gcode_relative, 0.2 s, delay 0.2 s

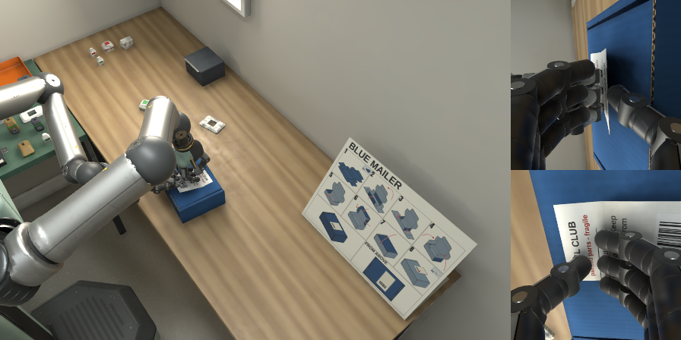R 598 -44 90, 14 -1 -99, -98 13 -14, 4, tips 0 -13 145, 23 8 145, 0 9 145, -23 9 146. L 517 -44 110, 82 -44 -35, -31 16 -94, 15, tips 0 19 146, 23 -10 145, 0 -14 146, -23 -11 145. Base. Camera 235 -805 1200, 37 47 -80, 79 -62 0

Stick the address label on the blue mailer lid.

T1 G91 G1 X0.0 Y0.0 Z0.0 A0.0 B0.0 C0.0 S13.1
T1 M100 (index) 0.0 -0.5 -0.2
T1 M100 (ring) 0.0 1.4 0.6
T2 G91 G1 X-8.0 Y0.7 Z0.4 A-0.4 B0.0 C-1.6 S20.5
